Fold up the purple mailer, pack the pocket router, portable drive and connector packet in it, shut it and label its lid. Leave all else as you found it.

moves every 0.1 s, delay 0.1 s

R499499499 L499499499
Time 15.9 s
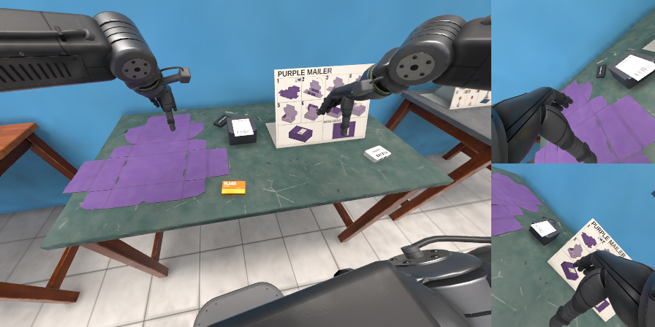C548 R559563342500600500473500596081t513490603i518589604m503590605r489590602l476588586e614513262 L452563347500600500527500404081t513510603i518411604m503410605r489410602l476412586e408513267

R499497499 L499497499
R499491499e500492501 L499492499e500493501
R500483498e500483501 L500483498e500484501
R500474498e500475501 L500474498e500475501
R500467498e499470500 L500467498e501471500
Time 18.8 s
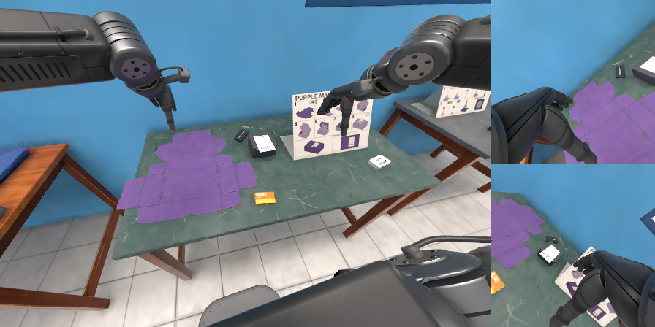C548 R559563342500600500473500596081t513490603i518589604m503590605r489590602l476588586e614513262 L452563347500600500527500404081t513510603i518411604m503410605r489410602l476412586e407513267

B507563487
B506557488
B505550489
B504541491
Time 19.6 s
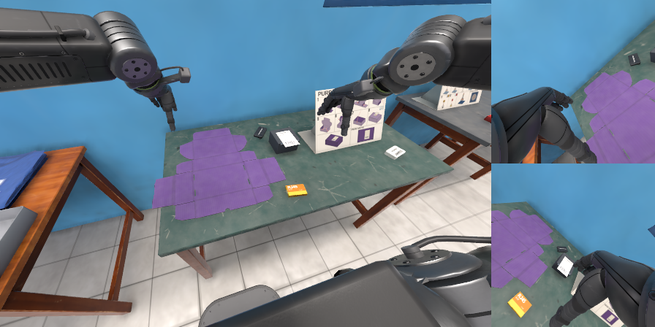C548 R559563342500600500473500596081t513490603i518589604m503590605r489590602l476588586e616513262 L452563347500600500527500404081t513510603i518411604m503410605r489410602l476412586e409513268

B500500500
Re503506504
Re509517507
Re513528512
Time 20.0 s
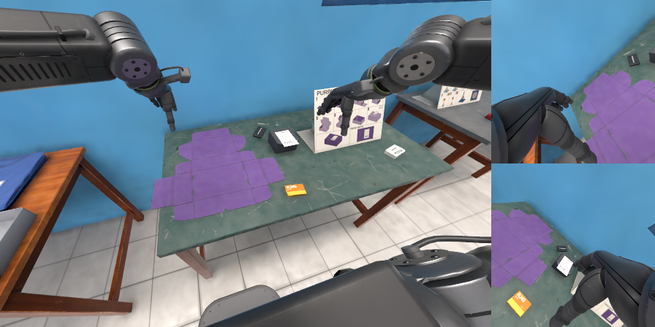C548 R559563342500600500473500596081t513490603i518589604m503590605r489590602l476588586e615515263 L452563347500600500527500404081t513510603i518411604m503410605r489410602l476412586e408513267

Re513530513
hold
hold
hold
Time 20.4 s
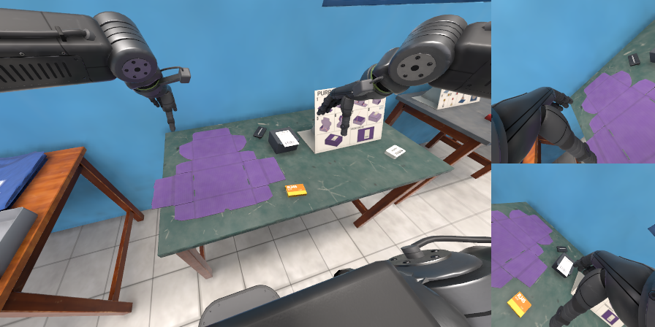C548 R559563342499600500473500596081t513490603i518589604m503590605r489590602l476588586e618523265 L452563347500600500527500404081t513510603i518411604m503410605r489410602l476412586e407513267

hold
hold
hold
R500503498
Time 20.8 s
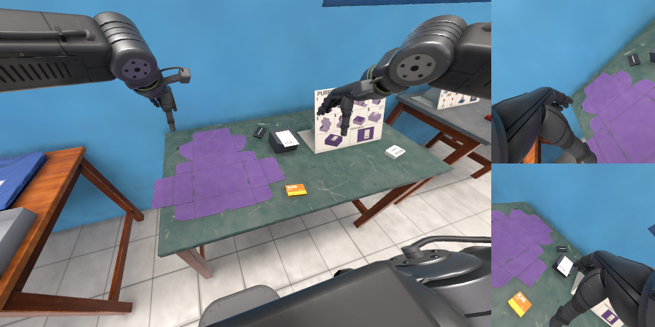C548 R559563342500600500473500596081t513490603i518589604m503590605r489590602l476588586e618523266 L452563347500600500527500404081t513510603i518411604m503410605r489410602l476412586e408513267

R501521497502501500500t500505501i500495501m500495500r500495500l500497502
R501542496503501501500
R498559495503502501500t500504501m500495500r500495500l500497502
R496566495503502502500t500505501i500498500m500499500
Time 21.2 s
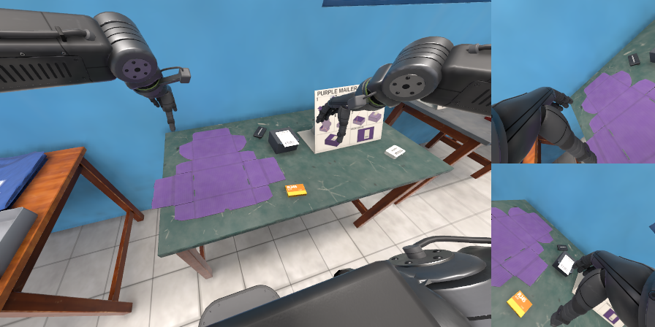C548 R559574342499600502474498597078t513494604i518584605m503585605r490585602l476585587e621528266 L452563347500600500527500404081t513510603i518411604m503410605r489410602l476412586e408513267

R495568494503502501500t500501500i500499500m500499500
R495568494502503501500i500501500
R496568495501504500500i500501500
R496568496500505500500t500499500
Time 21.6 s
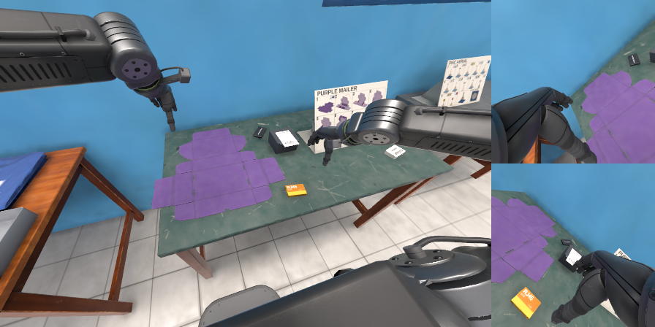C548 R558596341498600504477495597076t513496604i518584605m503584605r490584602l476584588e622538270 L452563347500600500527500404081t513510603i518411604m503410605r489410602l476412586e408513267

R494568499499505500500
R493568502498506499500
R492568504497507499500
R492565504497507498500
